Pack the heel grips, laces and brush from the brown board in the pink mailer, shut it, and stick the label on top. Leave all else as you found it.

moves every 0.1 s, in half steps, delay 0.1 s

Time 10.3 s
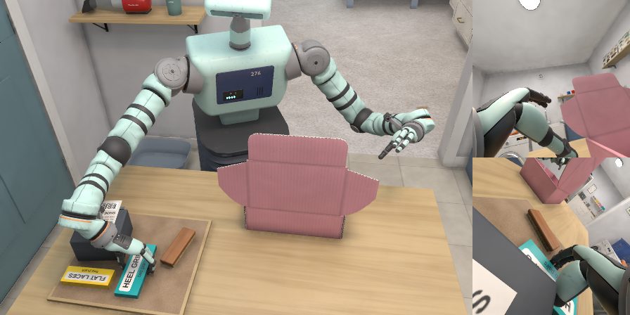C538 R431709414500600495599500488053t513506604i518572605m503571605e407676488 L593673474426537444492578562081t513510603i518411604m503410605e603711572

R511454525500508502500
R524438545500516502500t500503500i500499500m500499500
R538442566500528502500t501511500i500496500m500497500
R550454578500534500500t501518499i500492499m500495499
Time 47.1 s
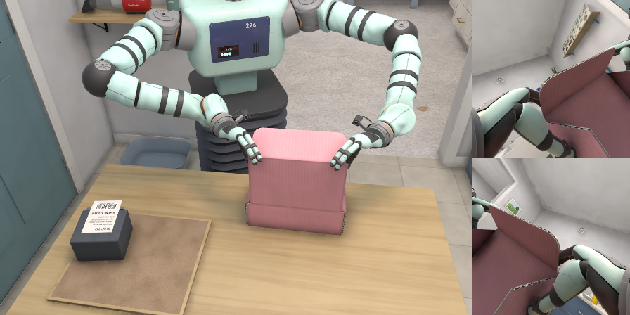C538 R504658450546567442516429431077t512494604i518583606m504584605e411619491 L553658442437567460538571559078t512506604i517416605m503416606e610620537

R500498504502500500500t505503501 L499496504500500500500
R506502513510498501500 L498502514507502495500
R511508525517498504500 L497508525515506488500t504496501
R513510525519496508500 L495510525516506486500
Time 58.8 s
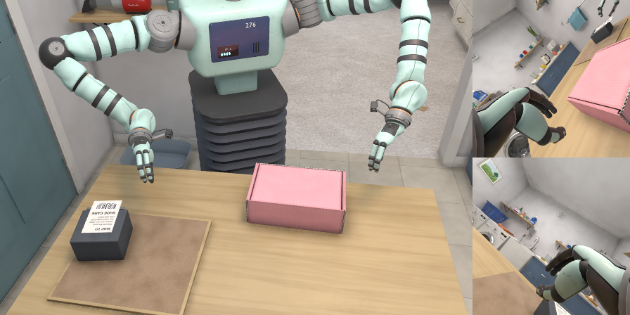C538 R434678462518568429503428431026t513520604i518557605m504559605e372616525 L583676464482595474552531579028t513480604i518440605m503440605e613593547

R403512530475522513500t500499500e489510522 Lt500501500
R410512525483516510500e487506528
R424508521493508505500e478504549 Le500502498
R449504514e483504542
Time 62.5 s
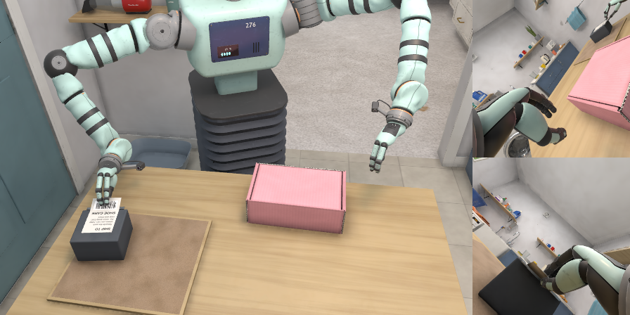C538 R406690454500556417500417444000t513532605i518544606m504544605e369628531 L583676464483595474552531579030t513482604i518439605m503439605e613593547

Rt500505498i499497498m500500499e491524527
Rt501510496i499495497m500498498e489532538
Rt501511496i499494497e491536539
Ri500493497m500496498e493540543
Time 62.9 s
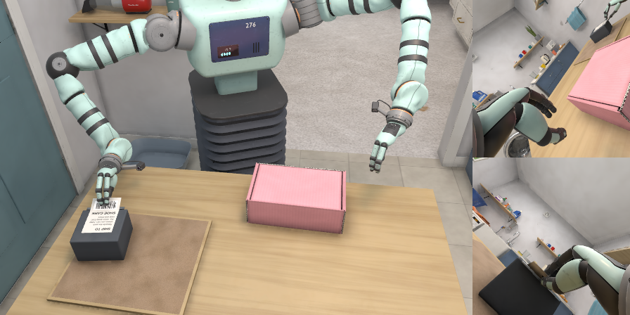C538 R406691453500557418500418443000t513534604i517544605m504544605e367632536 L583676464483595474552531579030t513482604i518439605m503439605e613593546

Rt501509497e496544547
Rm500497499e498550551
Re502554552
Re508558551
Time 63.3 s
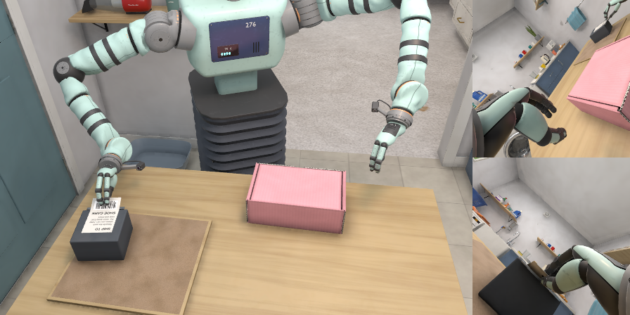C538 R406691453500557418500418443000t513534604i518543605m503544605e366641547 L583676464483595474552531579030t513482604i518439605m503439605e613593546

Re515562555
Re523568554
Re531570553
Re538570550
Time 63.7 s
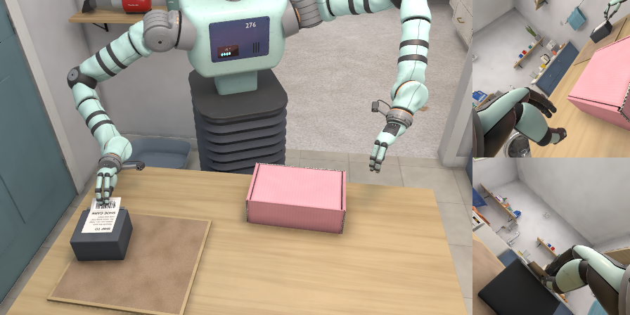C538 R406690453500557418500418443000t513534604i518543605m503544605e369654559 L583676464483595474552531579030t513482604i518439605m503439605e613593546

R500494502e539560539
R502486500e525534521
R502474498e507508505
R502460498e491488495
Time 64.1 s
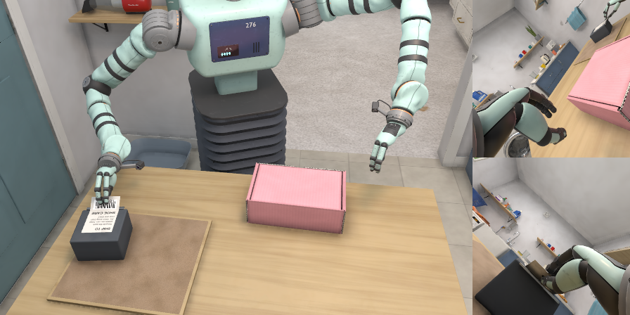C538 R406689453500557418500418443000t513534604i518543605m503544605e376665567 L583676464483595474552531579030t513482604i518439605m503439605e613593546

R502444498e478470489
R500420504502502500500e464446486
R509412507504498500500e460432483
R531428508504490501500
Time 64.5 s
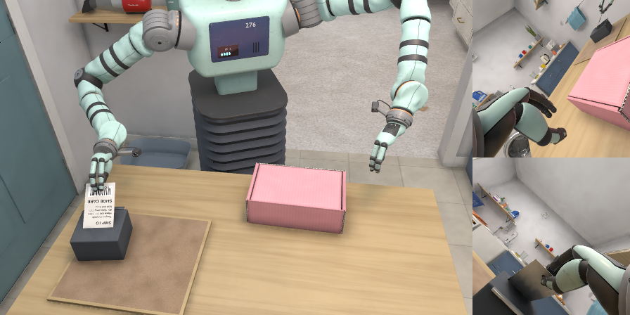C538 R406675453500558418500418442000t513534604i518543605m503544605e371658566 L583676464483595474552531579030t513482604i518439605m503439605e613593546

R554450509502484502500
R574474511502476500500
R590490513502470500500e501496472
R594496513500468500500e506500463
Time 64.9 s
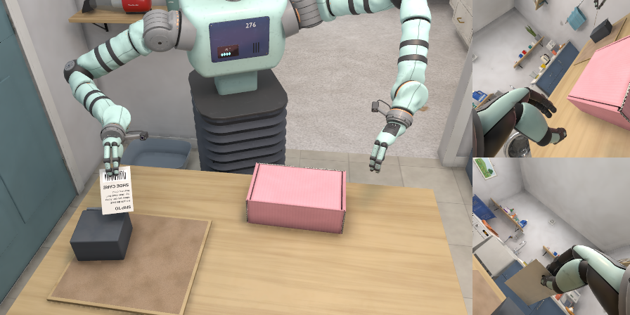C538 R420667455511560420509420441000t513534604i518543605m503544605e366649562 L583676464483595474552531579030t513482604i518439605m503439605e613593546

R596498512500468500500e509506459
R598498512500468500500e510508454
R598498512500466500500e514508450
R598498512500466500500
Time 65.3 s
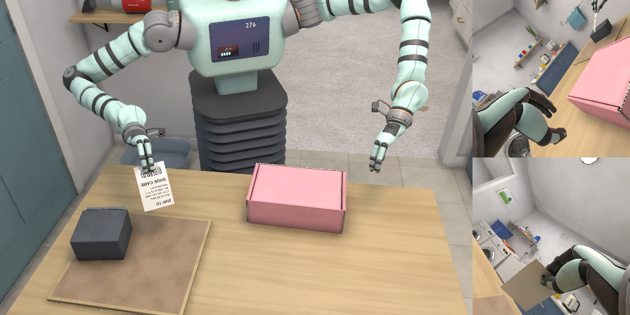C538 R442667457529560425523420445000t513534604i518543605m503544605e368651553 L583676464483595474552531580030t513482604i518439605m503439605e613593546

R598498512502466500500
R598498512502466500500
R598498512500466500500
R598498512500468500500e532504434
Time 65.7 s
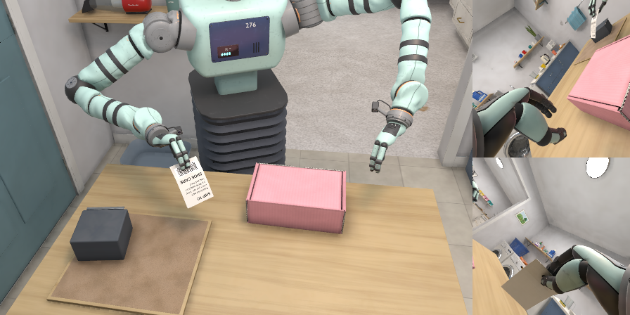C538 R464667459546560435536420451000t513534604i518543605m503544605e373653541 L583676464483595474552531580030t513482604i518439605m503439605e613593546

R598498512502468500500
R598496512502466502500
R598498510502466502500
R598498510500466500500
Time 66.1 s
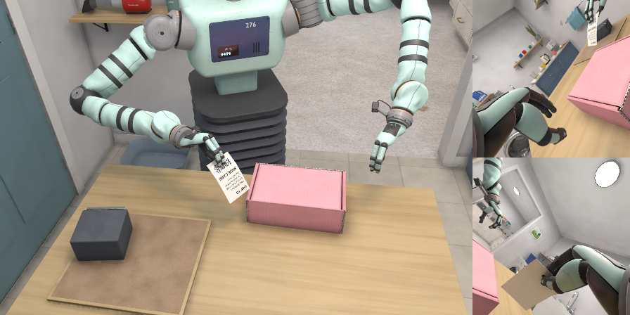C538 R486667462560561448547421461000t513534604i518543605m503544605e381655527 L584676464483595474552531580030t513482604i518439605m503439605e613593546

R598498512500468500500
R598498512502468500500
R598496510502466502500
R600496510500468502500
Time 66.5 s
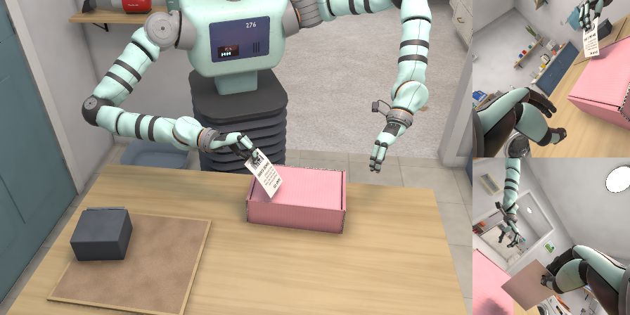C538 R508668464571561464555421473000t513534604i518543605m503544605e394656513 L584676464483595474552531580030t513482604i518439605m503439605e613593547

R600498510500468500500m501496498
R600498512502468500500
R582498510502472502500
R543496507
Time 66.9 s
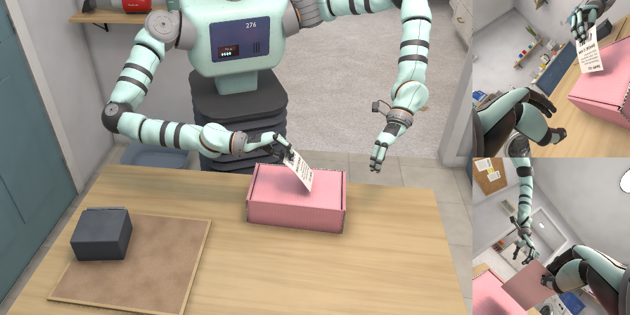C538 R529668466577561482560421486000t513534604i518543605m504543605e411655502 L584676464483595474552531580030t513482604i518439605m503439605e613593547

R511496505 L484498500
L451502492e498522486
L423506483e500536482
L411508479
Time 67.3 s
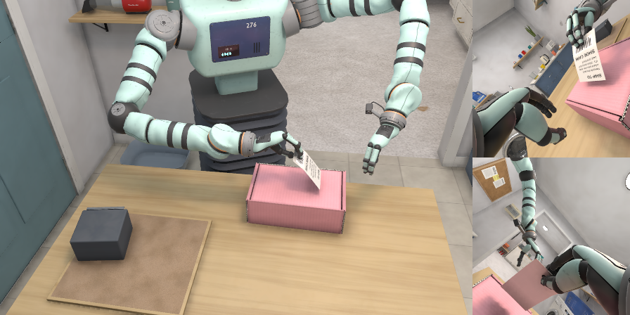C538 R533668467577562485561422488000t513534604i518543605m504543605e416654499 L577677463483595474552531579030t513482604i518439605m503439605e613595546

L409508479
R500498502 L417508482
L436504486
L467500494
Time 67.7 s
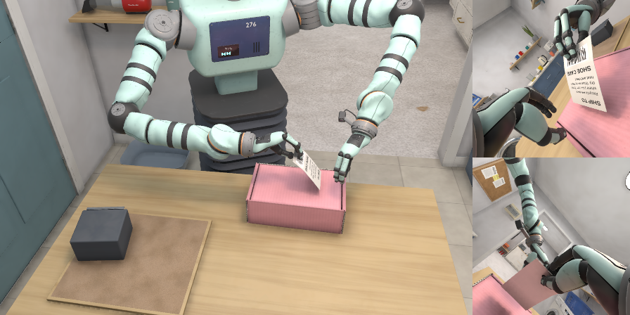C538 R533668467577562485561422487000t513534604i518543605m504543605e416654499 L559680458483595475552530580030t513482604i518439605m503439605e612606541

hold
hold
hold
R496514500 L482500504
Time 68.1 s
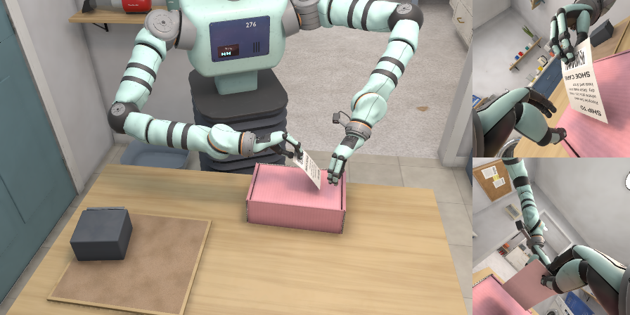C538 R533668467577562485561422488000t513534604i518543605m504543605e416654499 L556680457483595474552531580030t513482604i518439605m503439605e612609540

R490532501 L465504506500502500500
R482542504500502502500 L461508507
R475546507 L461508509
R473544507500500504500 L463508511
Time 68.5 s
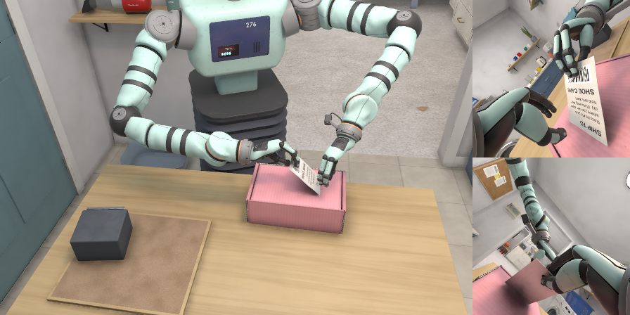C538 R530676467576563484561422487000t513534604i518543605m504543605e416658502 L550681458483595475553531579030t513482604i518439605m503439605e612614539

R477538507501500506500 L465510510
R484532504 L469514508
R492526503500500504500e501518510 L473518507
R496518502501500506500 L481518506
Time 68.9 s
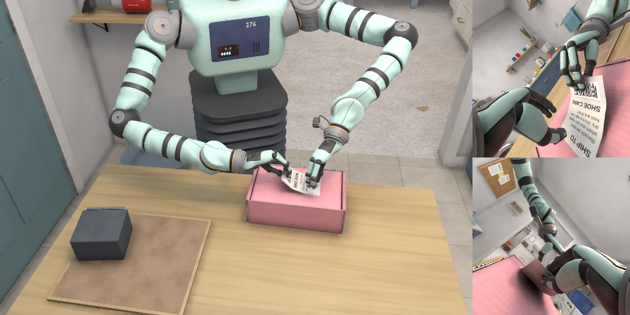C538 R526684468574565485564424487000t513534604i518543605m504543605e413663507 L542685460483595475553531579030t513482604i518439605m503439605e611622538

R498512502 L490516503
R498504502500500502500 L494512503
L497508504
L498504502
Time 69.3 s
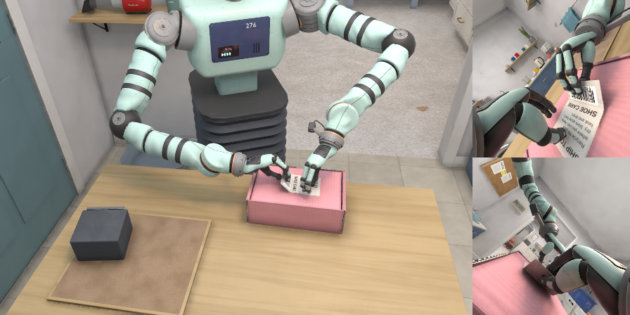C538 R525687468573567485566426486000t513534604i518543605m504543605e413664507 L540688460483595475553531579029t513481604i518439605m503439605e610627538

Lt500502501
hold
Lt500503501
Rt501507498i499495499m500497499
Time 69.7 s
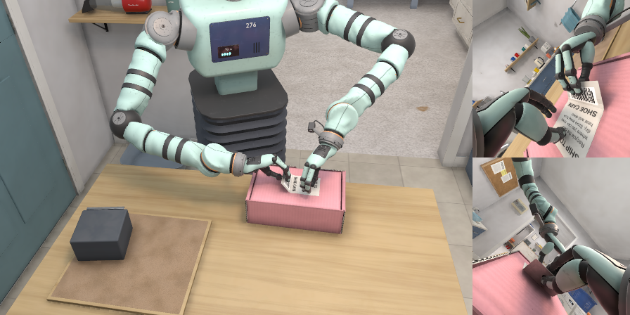C538 R526687468573567485566426486000t513534604i518543605m504543605e413664507 L540688461483595475553531579028t513480604i518439605m503439605e609627538

R500494500t500502499i500498499m500499499 Lt500504501
R502492500t500499500i500501500m500501500
R504490500t500499500m500502500
R504490500t500499500i500503500m500502500 Lt500505501
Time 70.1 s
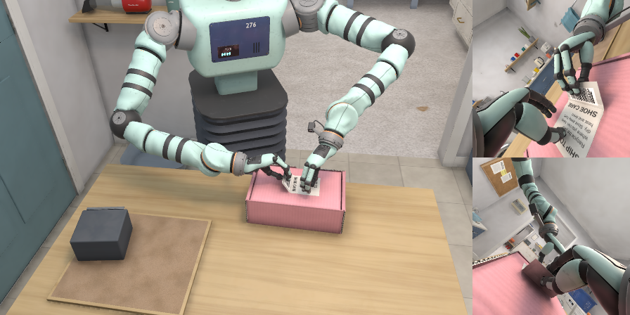C538 R526687468573567485566426486000t513532604i518543605m504544605e414663506 L540688461483595475553531579029t512480604i518439605m503439605e609627538

R502492502t500498500i500503500m500503500
R500492502t499495499i500507500m500507500
R498490502t499488499i500512500m500512500
R496490502t499482498i500517500m500515500 L500504502t501505500
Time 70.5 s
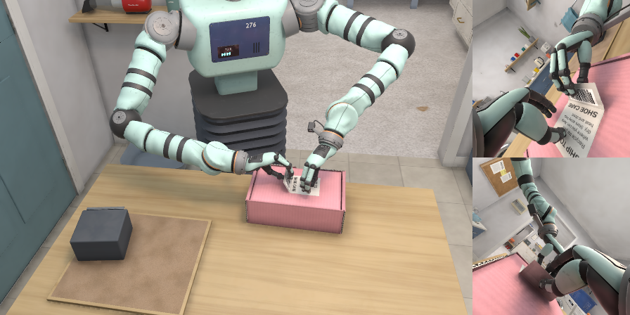C538 R527686468573567485566426486009t513527605i518548605m504549605e414662506 L540688460483595475553531579029t512481605i518439605m503439605e609627538

R488490503t500481498i500515500m500514500 Lt501506500
R478490505t500484498
R471490508
R467490508m499502500 Lt496508501
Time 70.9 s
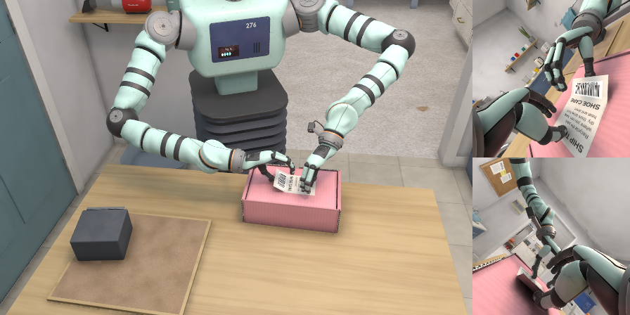C538 R524684468573567485566426486045t513507603i518564605m504564605e412662506 L540688460482595475553531579028t516480604i518439605m503439605e609627538

R476492505t500499500 Lt495508501
Rt500502500 Lt494508501
R498498502t500504500 Lt495506501
Rt499504501 Lt495506501
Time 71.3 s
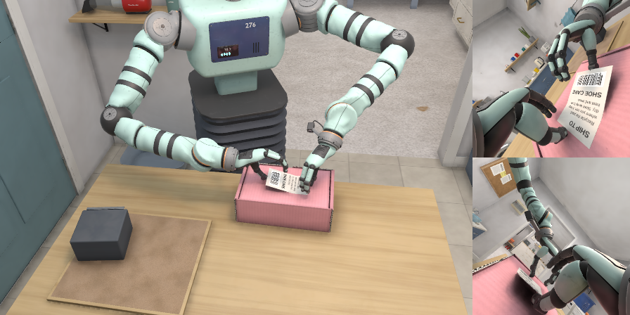C538 R520683469573567485565426486047t513506603i518565605m503566605e408661507 L540688461483595475553531579030t515482604i518439605m503439605e609627538

Rt499503501 Lt495506501
Rt499503501 Lt494506500
R502498500t500503501
Rt500503500 Lt493507500
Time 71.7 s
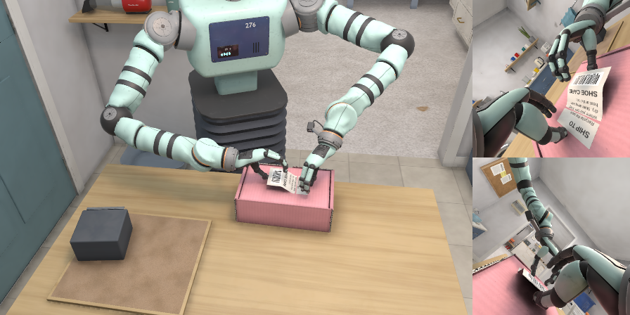C538 R520684469573567485566426486043t512509604i518565605m503566605e408661507 L540688461483595475553531579030t514482605i518439605m503439605e609627538

Rt500503500
hold
hold
hold
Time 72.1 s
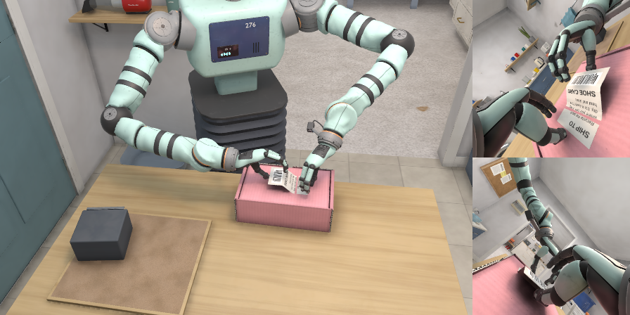C538 R520684469573567485566426486040t513512604i518565605m503566605e408661507 L540688461483595475553531579030t513482604i518439605m503439605e609627538

L502490500
L496480500498498500500
Rt499501501 L478480505t500501500
L465490510t503496500
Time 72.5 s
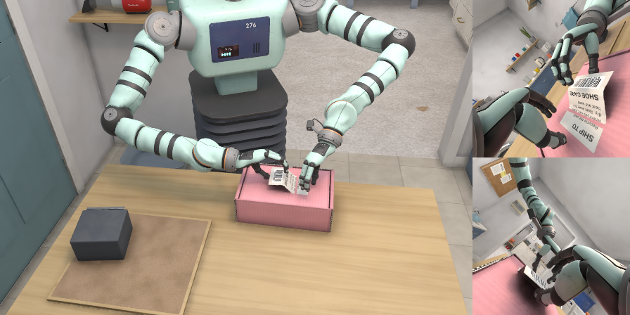C538 R521684469573567485566426486040t513513604i518565605m503566605e408661507 L539686460483595474552531580036t508488605i518439605m503439605e610627538

R496496502 L467500510t504495500
R494498503 L475508507
R490498503 L486514504
R486498504 L494514503
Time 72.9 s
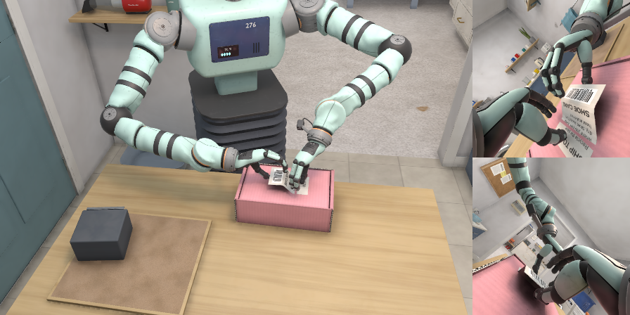C538 R520684469573567485566426486039t512513605i518565605m503566605e407661507 L533687462483595474552531579032t512483605i518439605m503439605e608630536

R482496504t500499499 L498508502t501499500
R479496507 L500506502
R484498504
hold
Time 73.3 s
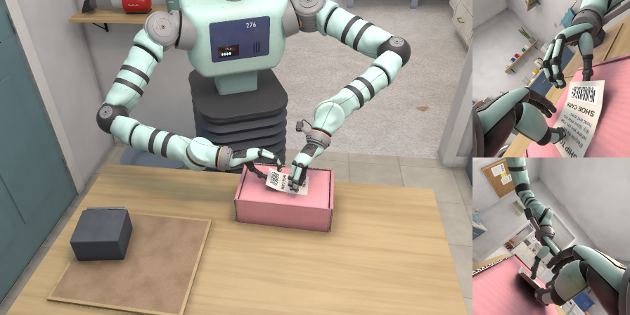C538 R516683470573567485566426486040t512513604i518565605m503566605e404660509 L532688462483595474552531579029t512480604i518439605m503439605e607632536

Lt501502500
hold
Lt502502500
Lt501503501
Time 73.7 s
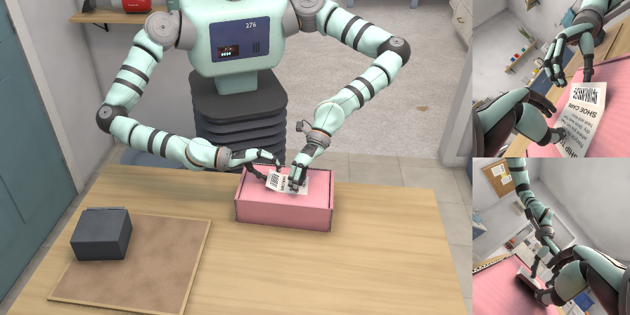C538 R516684470573567485566426486040t512512604i518565605m503566605e404660509 L532688462483595474552531579029t512481604i518439605m503439605e607632536

hold
R496498500
Lt502503501
hold
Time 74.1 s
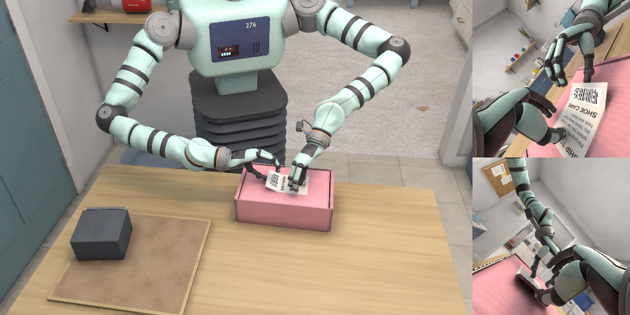C538 R515684470573567485566426486040t512512604i518565605m503566605e404660509 L532688462483595474552531579029t512481604i518439605m503439605e607632536

R500496502 Lt502504501
hold
R483498510 L500506502500500500500
R457500524500500502500
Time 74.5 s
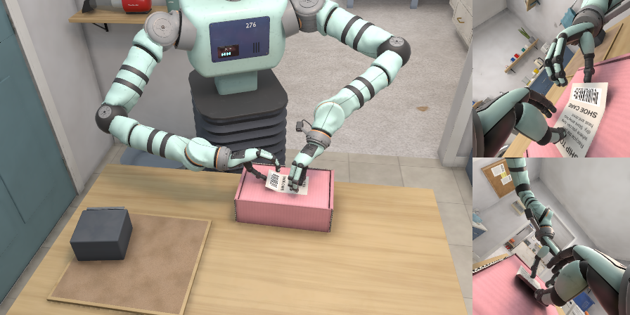C538 R515684470573567485566426486040t512512604i518565605m503566605e403660509 L532688462483595474552531579029t513481604i518439605m503439605e607631536

R443500531500498504500 Lt501505501
R451500530500498504500
R467508524500500504500 L496504499
R484520514 L489504495t502506501
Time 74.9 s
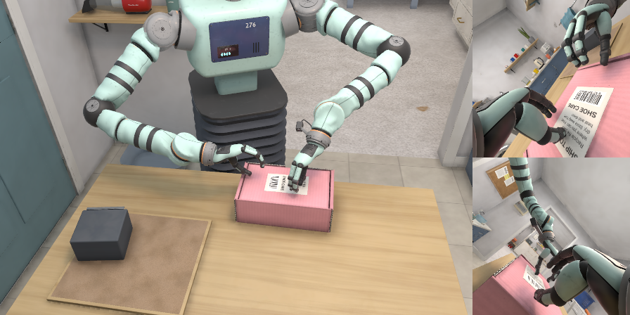C538 R504684476571569485568428486040t512512604i518565605m503566605e394658514 L532688462483595474552531579029t512481605i518439605m503439605e607631536

R495520507 L479504491500498500500
L467504490500494500500
Rt501496501 L459506493498492500500t505501500
Rt502494501 L455506497498492502500t505500500
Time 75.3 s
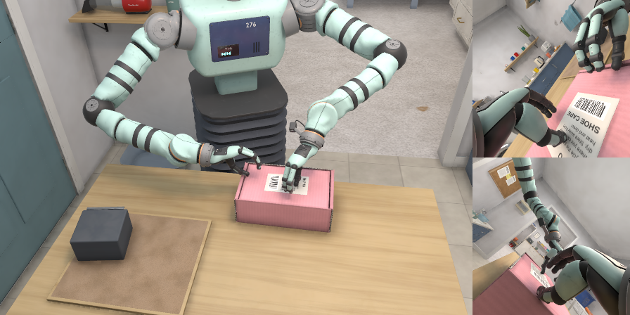C538 R503687478570570485568428486035t512518603i518565605m503566605e392659517 L527688460484595474550530581034t510486605i518439605m503439605e604633533

Rt501492501 L456506503498494502500t505499500
Rt501490501 L459506507498494500500t505499500
Rt501489501 L461504511500492500500t505500500
Rt501488501 L464504515500492502500
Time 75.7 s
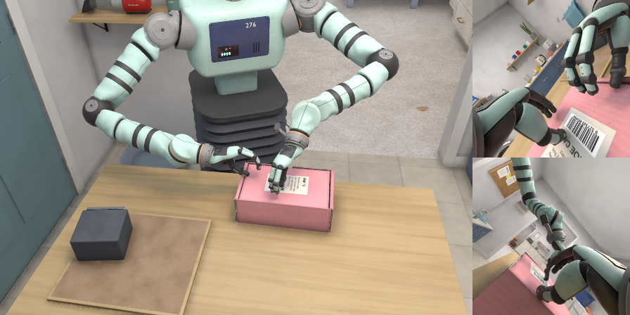C538 R503687478570570485568428486034t513519604i518565605m503566605e392659517 L519688461486595473546530583031t513482604i518439605m503439605e598638531

Rt501487501 L472504520498494502500
Rt501486501 L481502527498496500500t503502501
Rt501485501 L494502531
Rt501484501 L508502529t501504501
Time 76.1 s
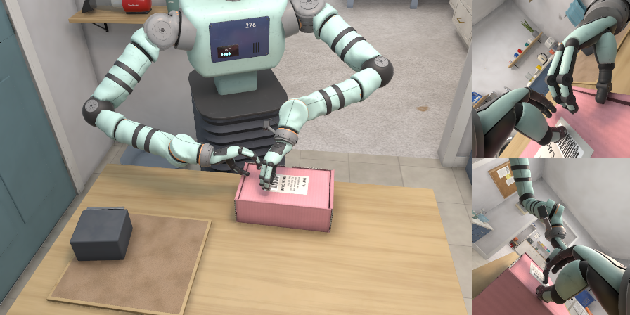C538 R503687478570570485568428486035t513518604i518565605m503566605e392659517 L513688465486595473543531585028t515480604i518439605m503439605e595643530

Rt501484501 L523502523500504500500
Rt501483501 L534500514500506500500t498505501e530482518
Rt501482500 L541500505500506500500e530474516
Rt501481500 L544500499500508500500t496505501
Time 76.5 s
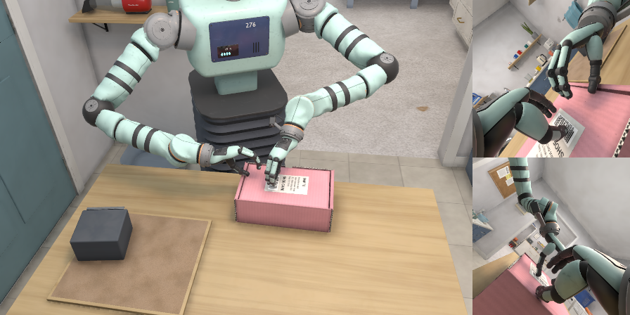C538 R503687478570570485568428486035t513517604i518565605m503566605e392659517 L519688469485595473545531584029t517481605i518439605m503439605e600642534

Rt501480500 L546502494500508500500t496505500
L545502492500508500500t495505500
Rt501479499 L547502490500508500500t495505500
Rt501478499 L547500490500508500500t494505500
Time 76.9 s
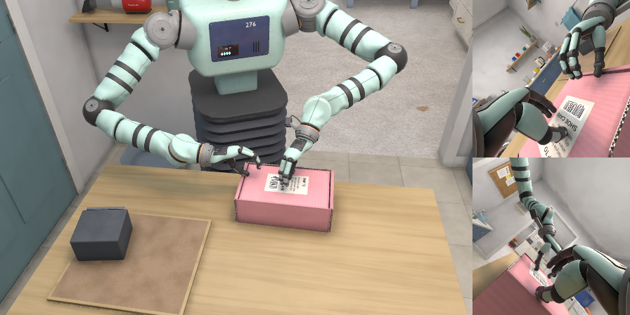C538 R503687478570569485568428486036t513517605i518565605m503566605e392659517 L528688468483595474550531581030t515482604i518439605m503439605e606637537

Rt501478499 L535500494
Rt501478499 L518502498500502498500
Rt501477499 L506502499
Lt496505501
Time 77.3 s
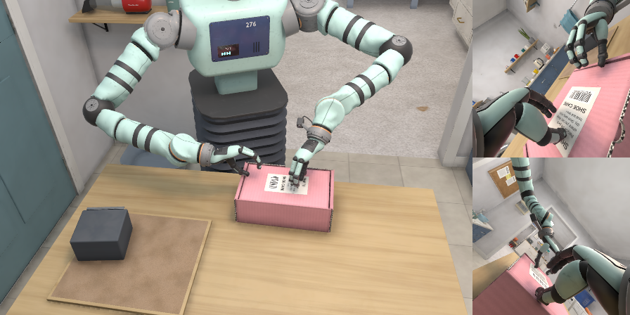C538 R503686478570570485568428486037t512515604i518565605m503566605e392659517 L534688467483595474553531579030t513481604i518439605m503439605e609632539

hold
R498490500t502477498 L502486500
R498458500 L502456500
R498450502 L500448502t501500500
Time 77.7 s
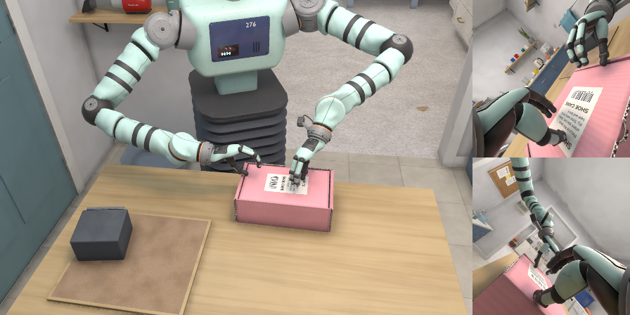C538 R503684478570570486568428486047t514505605i518565605m503566605e392658516 L534686466483595474553531579033t510485605i518439605m503439605e610631539

R500470504t499500500e496470482 L500468504t503497499
Rt499514501e500480486
Rt499517501
Rt499513500e503486490 Lt501499500
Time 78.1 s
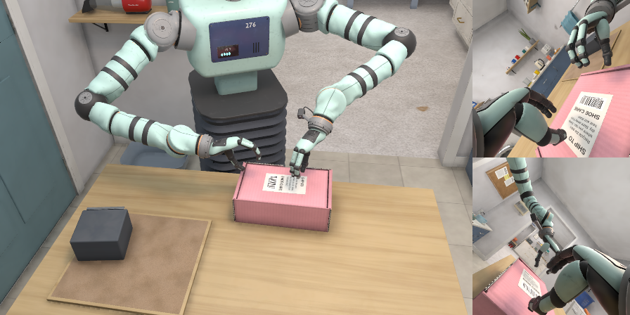C538 R503679478570570485568428486050t513503604i518565605m503566605e390651513 L534680466483595474553531579031t512483604i518439605m503439605e611626539

hold
Rt500503500e502482488
R498494502t500497500i500505500m500504500 L500494502t500503500i500496500m500496500
R491474505500504502500m500505500 L514474502498502502500t500509500i500491500m500491500
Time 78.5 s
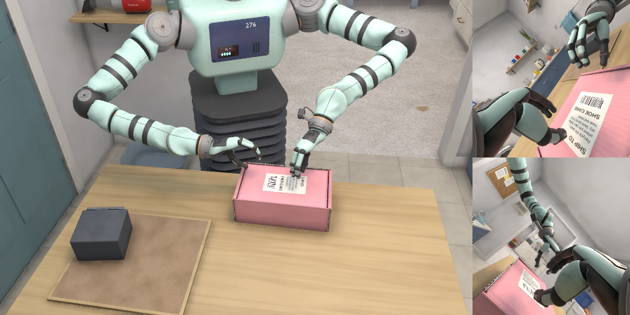C538 R503679478570570485568428486041t513512604i518565605m503566605e390648511 L534681466483595474553531579031t513482604i518439605m503439605e611626539

R481458510502512502500 L533452504497504504500t500509500i500491500m500491500
R477458513504522503500 L557450505493506505500
R476468515502530504500e476540549 L579460506491510507500
R470474516503532506500e481556559 L591468505491512509500
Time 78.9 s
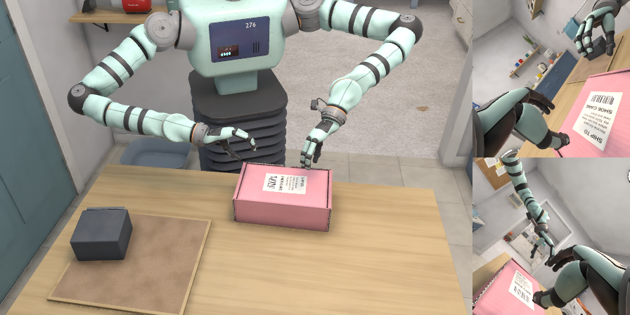C538 R499672479566572479568430476049t513509604i518570605m503570605e386646515 L543672467479593471555535576048t512491604i518430605m503430605e615619544

R466476514505534505500e485554560 L595470502489510509500
R466478514505534505500 L597466500489508509500e490398515
R464478515502536504500 L591466501491508507500e487424510
R466478514502536504500e510554547 L555480503495506505500e493462505
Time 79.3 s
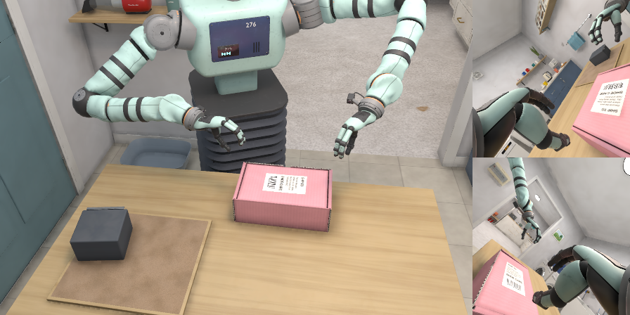C538 R491667482556575466562434457049t513508604i518570605m503570605e382657527 L564665466470589465557546568049t512491604i518430605m503429605e618599551

R471478512502532504500e554612578 L519494504e496490497
R479486507502520504500e564606575 Le497496494
Re535548538
hold
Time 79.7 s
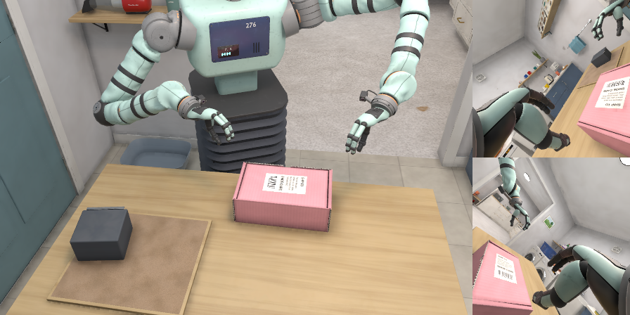C538 R485664483547578458555437445049t513508604i518570605m503570605e389674541 L569663467468588464557548566049t512491604i518430605m503429605e617594552

hold
hold
R498496502
hold
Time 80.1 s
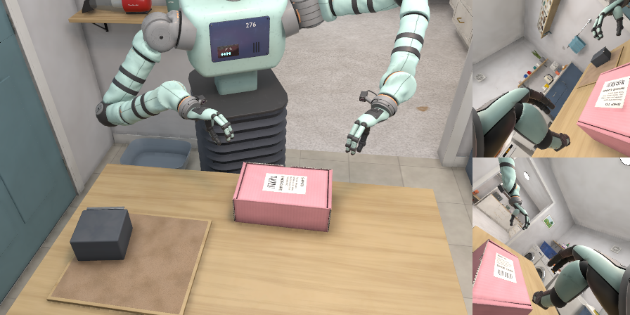C538 R485664483547578458555437445049t513508604i518570605m503570605e391676543 L568664467468588465557548567049t512491604i518430605m503429605e617594552

hold
hold
hold
hold
